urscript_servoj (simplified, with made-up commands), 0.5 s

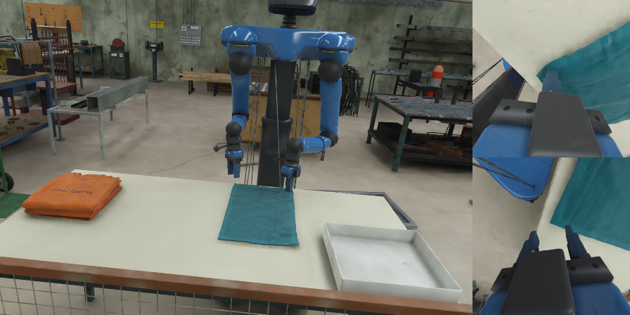R joints 2 -40 138 4 -92 -124, 223 -205 61, 11 7 -99, 84 53 13, 55. L joints -39 -20 121 0 -101 86, 259 70 22, 0 0 -100, 73 -68 0, 0. Torso joints 713. Base. Camera 1819 -109 736, -94 -5 -35, -8 99 6
right: servoj([0.0395, -0.6901, 2.4051, 0.0746, -1.6029, -2.1665])
right: rq_move(106)
left: servoj([-0.6846, -0.3465, 2.1032, -0.0009, -1.7551, 1.5090])
left: rq_move(255)
set_torso([0.713])
set_base([0.000, 0.000, 0.0000])

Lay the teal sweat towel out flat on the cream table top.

right: servoj([0.0385, -0.6894, 2.4050, 0.0744, -1.6037, -2.1655])
left: servoj([-0.6832, -0.3485, 2.0823, -0.0009, -1.7321, 1.5079])
left: rq_move(221)
set_base([0.000, 0.000, 0.0002])
